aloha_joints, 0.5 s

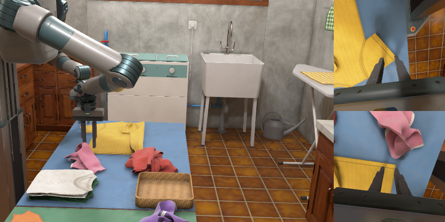R joints 67 7 -129 123 -134 72 41, 274 -18 817, 0 -1 -100, -100 0 0, 31. L joints -26 50 -30 140 -158 88 -38, 185 299 816, 0 0 -100, -100 0 0, 34. Torso joints 873. Base. Camera 598 -1600 1476, 1 95 -30, 100 0 3
[-0.456, 0.869, -0.525, 2.435, -2.761, 1.540, -0.662, 0.26, 1.177, 0.128, -2.254, 2.140, -2.335, 1.256, 0.713, 0.24, 0.873, 0.000, 0.000, 0.000]

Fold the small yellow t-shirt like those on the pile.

[-0.453, 0.848, -0.544, 2.362, -2.783, 1.486, -0.685, 0.26, 1.125, 0.143, -2.258, 2.081, -2.371, 1.239, 0.673, 0.24, 0.874, 0.000, 0.000, 0.000]
